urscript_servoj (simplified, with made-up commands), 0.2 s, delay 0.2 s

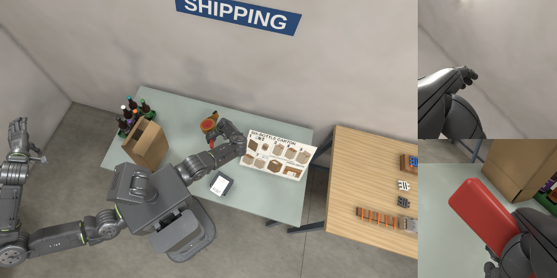R joints -6 66 -26 66 -58 64 83, 292 -464 834, -21 11 -97, 48 88 0, 0, tips 0 29 99, 16 27 67, 4 26 68, -7 22 68, -15 24 68. L joints 141 69 -89 113 87 -66 36, 471 247 1524, 55 -15 -82, -79 22 -57, 81, tips 12 32 89, 17 -110 90, 3 -110 91, -11 -111 88, -26 -104 71. Torso joints 866. Base. Camera -226 -83 2370, 33 -23 -91, -57 -82 0
right: servoj([-0.1113, 1.1529, -0.4487, 1.1547, -1.0113, 1.1106, 1.4549])
right: rq_move(255)
right: set_thumb([0.000, 0.029, 0.099])
right: set_index([0.016, 0.027, 0.067])
right: set_middle([0.004, 0.026, 0.068])
right: set_ring([-0.007, 0.022, 0.068])
right: set_little([-0.015, 0.024, 0.068])
left: servoj([2.4576, 1.2106, -1.5529, 1.9654, 1.5225, -1.1578, 0.6369])
left: rq_move(0)
left: set_thumb([0.012, 0.032, 0.089])
left: set_index([0.017, -0.110, 0.090])
left: set_middle([0.003, -0.110, 0.091])
left: set_ring([-0.011, -0.111, 0.088])
left: set_little([-0.026, -0.104, 0.071])
set_torso([0.866])
set_base([0.000, 0.000, 0.0000])

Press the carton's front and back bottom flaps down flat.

right: servoj([-0.1433, 1.1727, -0.4383, 1.2006, -1.0025, 1.0719, 1.4633])
right: set_thumb([0.001, 0.036, 0.097])
right: set_index([0.016, 0.027, 0.062])
right: set_middle([0.004, 0.025, 0.062])
right: set_ring([-0.006, 0.020, 0.065])
right: set_little([-0.013, 0.023, 0.067])
left: servoj([2.4571, 1.2295, -1.5512, 1.9651, 1.5314, -1.1559, 0.6194])
left: set_thumb([0.013, 0.032, 0.088])
left: set_index([0.018, -0.110, 0.089])
left: set_ring([-0.010, -0.111, 0.088])
left: set_little([-0.026, -0.105, 0.070])
set_base([-0.008, 0.061, -0.0640])
